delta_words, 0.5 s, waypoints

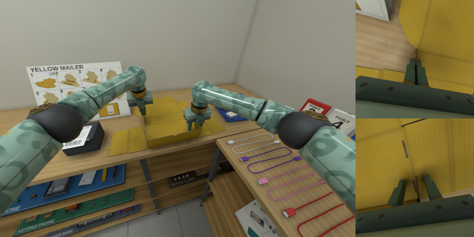R 82 394 437, -4 99 13, 96 1 28, 42. L -182 357 519, -6 98 20, 96 0 29, 2. Base. Head 0 37. Camera 411, 0 61 80, 100 0 0

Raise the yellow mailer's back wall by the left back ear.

R left 32 down 10 near 10 tipaway 0 open 68 L right 1 down 1 tipaway 0 close 2 B500500500
